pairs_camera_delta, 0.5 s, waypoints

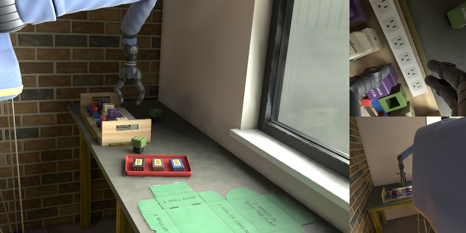R -235 -86 2062, -5 96 28, 100 6 -3, 65, tips 0 -45 177, 15 43 178, -15 43 178. Base. Camera 1518, 6 -96 -28

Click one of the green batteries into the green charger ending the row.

position x=+93 y=+3 z=+86 rotation rx=-1.5 ry=+31.0 rz=+9.5 grip=+1 thumb thumb_x=+0 thumb_y=+0 thumb_z=+0 index index_x=+0 index_y=+0 index_z=+0 middle middle_x=+0 middle_y=+0 middle_z=+0 | base forward=+0 left=+0 turn_left=+0.0
